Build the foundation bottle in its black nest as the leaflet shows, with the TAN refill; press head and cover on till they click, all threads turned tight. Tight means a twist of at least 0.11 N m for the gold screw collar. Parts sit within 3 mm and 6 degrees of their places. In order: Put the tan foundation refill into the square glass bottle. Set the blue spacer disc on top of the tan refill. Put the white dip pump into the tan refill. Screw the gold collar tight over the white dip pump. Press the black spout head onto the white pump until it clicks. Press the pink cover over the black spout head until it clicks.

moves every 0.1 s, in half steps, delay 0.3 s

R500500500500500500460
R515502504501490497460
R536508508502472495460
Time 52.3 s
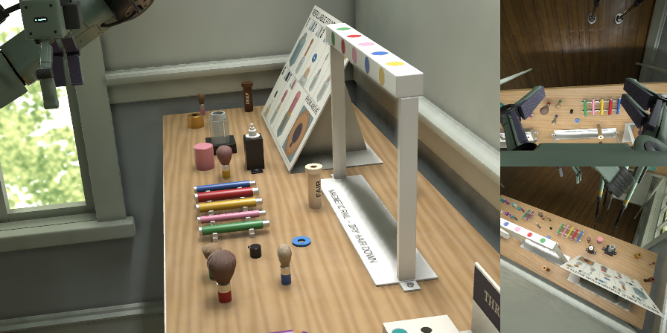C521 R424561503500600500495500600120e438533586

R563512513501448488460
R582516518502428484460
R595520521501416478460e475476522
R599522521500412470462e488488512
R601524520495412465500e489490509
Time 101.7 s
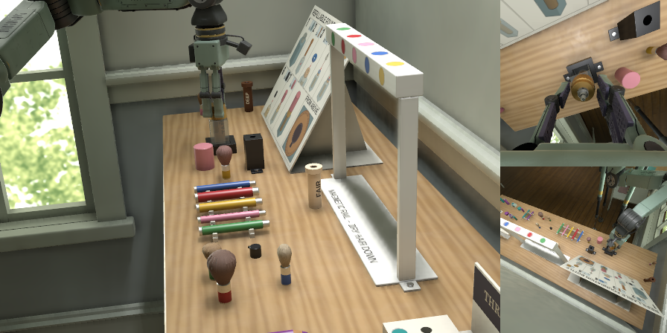C521 R475601615500600500486500401047e388543640

R500498500500496500500
R500500500500500500484
hold
hold
hold
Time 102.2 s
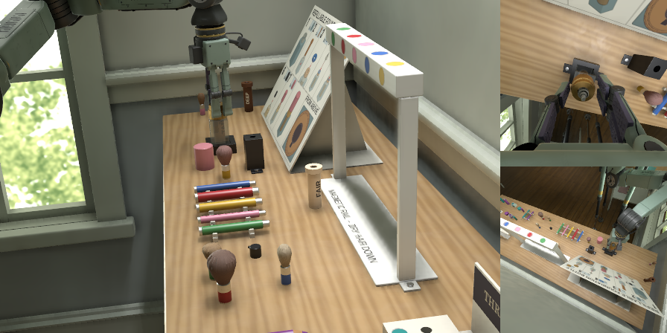C521 R475601615500600500536500407047e388543640

hold
hold
R500500500500508500492
R500500500500546500500
R500502500500588500500
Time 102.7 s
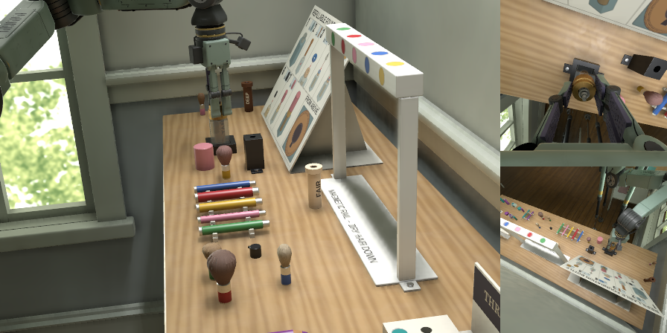C521 R475601615500600500536500407039e388543640

R500502500500614500500
R498502501500618500500
R498502501500618500500
R498502501500618500500
R500502500501620502500
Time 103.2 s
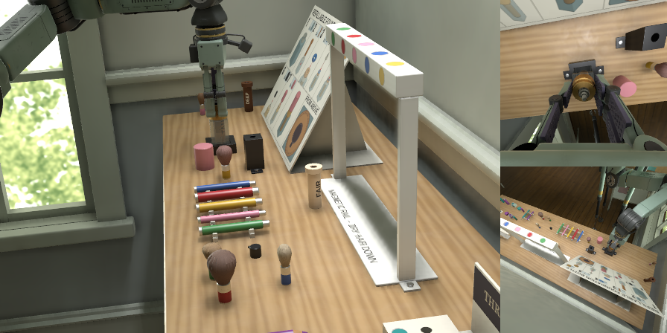C521 R475601615500600500486500401038e388547641

R500502500501620502500
R500502500501620502500
R498502501500618500500
R498502501500616500500e502498499
R500502500500618500500
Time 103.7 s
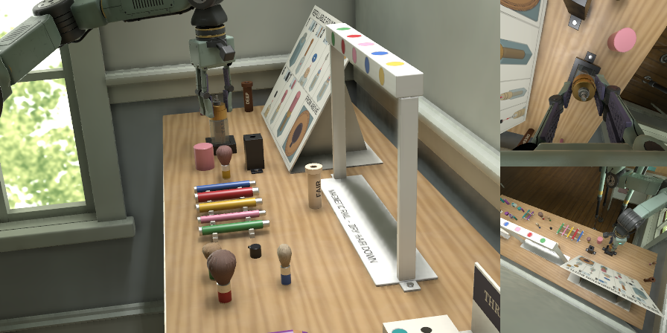C521 R475601615500600500408500462038e390553643

R500502500501620502500
R500502500501620502500e504508500
R500502500500616500500e497482497
R498502501500610500500
R498502501500572500500
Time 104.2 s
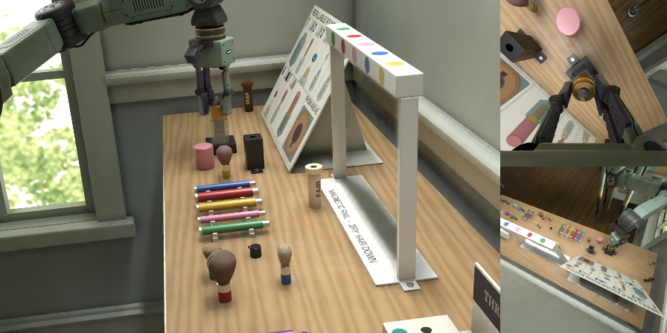C521 R475601615500600500421500561038e390556643

hold
hold
R500500500500504500500
hold
hold
